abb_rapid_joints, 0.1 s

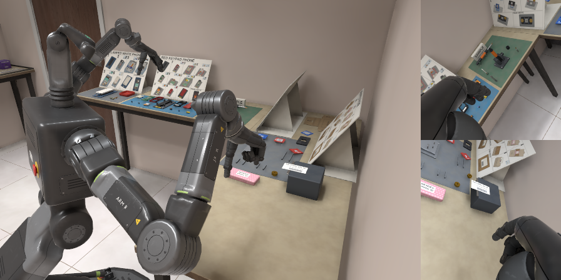R joints 17 77 35 121 84 -102 24, 363 -430 228, 0 0 -100, 100 0 0, 63, tips 15 -6 124, 16 99 125, 6 44 74, -10 41 66, -21 39 60. L joints 113 63 -64 92 81 -98 26, 506 377 323, 0 0 -100, -100 0 0, 96, tips 15 12 123, 21 -106 124, 4 -106 125, -13 -107 122, -28 -104 102. Torso joints 212. Base. Camera -124 -929 633, 55 72 -43, 80 -60 0
T_ROB_R: MoveAbsJ [16.8,76.8,35.0,121.0,83.5,-102.1,23.6], vmax, fine, tool0;
T_ROB_R: g_MoveTo 62.7;
T_ROB_R: Set_thumb [15.2,-6.4,124.2];
T_ROB_R: Set_index [15.6,99.1,124.9];
T_ROB_R: Set_middle [5.9,43.5,74.1];
T_ROB_R: Set_ring [-10.2,40.5,66.5];
T_ROB_R: Set_little [-21.2,39.3,59.8];
T_ROB_L: MoveAbsJ [113.4,62.8,-64.1,91.6,80.9,-97.6,26.1], vmax, fine, tool0;
T_ROB_L: g_MoveTo 96.0;
T_ROB_L: Set_thumb [15.0,12.0,123.1];
T_ROB_L: Set_index [21.1,-105.6,124.2];
T_ROB_L: Set_middle [4.0,-106.2,125.3];
T_ROB_L: Set_ring [-12.5,-106.9,121.5];
T_ROB_L: Set_little [-28.1,-104.4,102.2];
Set_torso [212.2];
Set_base [0.0,0.0,0.0];

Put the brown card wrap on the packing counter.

T_ROB_R: MoveAbsJ [14.0,72.5,33.6,122.0,78.3,-100.0,21.7], vmax, fine, tool0;
T_ROB_R: g_MoveTo 54.9;
T_ROB_R: Set_thumb [15.2,-0.4,124.2];
T_ROB_R: Set_index [15.6,93.7,125.4];
T_ROB_R: Set_middle [5.9,43.5,73.9];
T_ROB_R: Set_ring [-10.2,40.6,66.2];
T_ROB_R: Set_little [-21.5,38.8,60.2];
